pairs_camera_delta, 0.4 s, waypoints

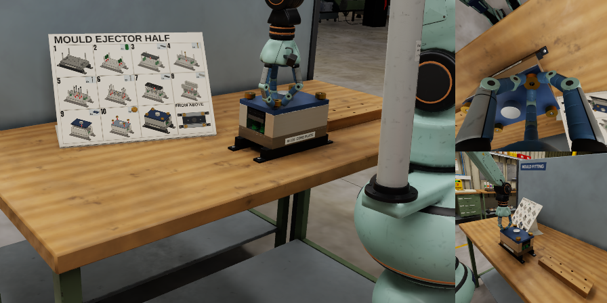R 121 -125 1293, -4 94 34, -94 -15 29, 19, tips 0 -17 145, 18 9 146, -14 8 144. Base. Camera 1380, 4 -94 -35

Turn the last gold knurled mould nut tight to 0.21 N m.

position x=+2 y=+1 z=-2 rotation rx=-2.1 ry=+52.0 rz=+18.9 grip=-14 thumb thumb_x=+0 thumb_y=+23 thumb_z=-13 index index_x=-33 index_y=-17 index_z=-25 middle middle_x=+28 middle_y=-16 middle_z=-21 | base forward=+0 left=+0 turn_left=+0.0
